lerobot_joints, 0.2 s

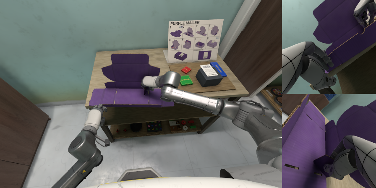R joints 35 42 -58 107 30 -42 4, 634 -91 861, 36 0 -93, 42 89 16, 0, tips 18 45 132, 18 58 135, 7 49 68, -11 47 60. L joints -12 30 -41 122 -44 -44 64, 472 169 859, 54 -6 -84, -84 9 -54, 27, tips 15 -29 134, 25 -72 136, 7 -72 135, -12 -73 132. Torso joints 785. Base. Head -5 52. Camera 126 -7 1477, 61 -6 -79, -9 -100 0
{"right_j1.pos": 35.3, "right_j2.pos": 41.7, "right_j3.pos": -58.2, "right_j4.pos": 107.3, "right_j5.pos": 30.3, "right_j6.pos": -42.3, "right_j7.pos": 3.5, "right_grip.pos": 0, "right_thumb_x.pos": 17.9, "right_thumb_y.pos": 45.5, "right_thumb_z.pos": 131.9, "right_index_x.pos": 17.7, "right_index_y.pos": 57.5, "right_index_z.pos": 135.3, "right_middle_x.pos": 6.9, "right_middle_y.pos": 48.7, "right_middle_z.pos": 68.0, "right_ring_x.pos": -10.9, "right_ring_y.pos": 46.7, "right_ring_z.pos": 60.0, "left_j1.pos": -12.1, "left_j2.pos": 29.7, "left_j3.pos": -41.2, "left_j4.pos": 121.7, "left_j5.pos": -43.6, "left_j6.pos": -43.9, "left_j7.pos": 63.8, "left_grip.pos": 26, "left_thumb_x.pos": 15.0, "left_thumb_y.pos": -29.1, "left_thumb_z.pos": 134.3, "left_index_x.pos": 25.2, "left_index_y.pos": -72.2, "left_index_z.pos": 135.8, "left_middle_x.pos": 6.6, "left_middle_y.pos": -71.9, "left_middle_z.pos": 135.3, "left_ring_x.pos": -11.6, "left_ring_y.pos": -73.4, "left_ring_z.pos": 131.8, "t1.pos": 785.4, "forward.pos": 0.0, "left.pos": 0.0, "turn_left.pos": 0.0, "pan.pos": -5.3, "tilt.pos": 52.4}

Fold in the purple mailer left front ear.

{"right_j1.pos": 35.0, "right_j2.pos": 41.4, "right_j3.pos": -58.8, "right_j4.pos": 106.4, "right_j5.pos": 30.6, "right_j6.pos": -42.1, "right_j7.pos": 3.3, "right_grip.pos": 0, "right_thumb_x.pos": 20.3, "right_thumb_y.pos": 71.5, "right_thumb_z.pos": 118.7, "right_index_x.pos": 24.8, "right_index_y.pos": 24.8, "right_index_z.pos": 117.0, "right_middle_x.pos": 6.8, "right_middle_y.pos": 48.3, "right_middle_z.pos": 67.7, "right_ring_x.pos": -10.9, "right_ring_y.pos": 47.4, "right_ring_z.pos": 59.5, "left_j1.pos": -13.2, "left_j2.pos": 30.4, "left_j3.pos": -39.5, "left_j4.pos": 121.4, "left_j5.pos": -44.2, "left_j6.pos": -42.9, "left_j7.pos": 65.3, "left_grip.pos": 26, "left_thumb_x.pos": 15.2, "left_thumb_y.pos": -29.1, "left_thumb_z.pos": 133.8, "left_index_x.pos": 25.4, "left_index_y.pos": -72.7, "left_index_z.pos": 135.7, "left_middle_x.pos": 6.8, "left_middle_y.pos": -72.5, "left_middle_z.pos": 135.7, "left_ring_x.pos": -11.5, "left_ring_y.pos": -73.2, "left_ring_z.pos": 131.8, "t1.pos": 784.4, "forward.pos": 0.0, "left.pos": 0.0, "turn_left.pos": 0.0, "pan.pos": -5.2, "tilt.pos": 52.4}
